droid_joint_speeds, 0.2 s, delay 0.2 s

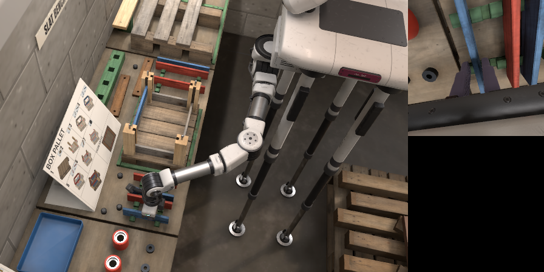R joints -93 85 95 63 93 83 29, 551 566 59, -1 0 -100, 1 -100 0, 20. Torso joints 684. Base. Camera 413 1268 1583, 0 -59 -81, -98 -17 12

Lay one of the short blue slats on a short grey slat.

[0.00, 0.00, 0.00, -0.01, 0.00, 0.00, 0.03, 0.82, 0.000, 0.000, 0.000, 0.00]
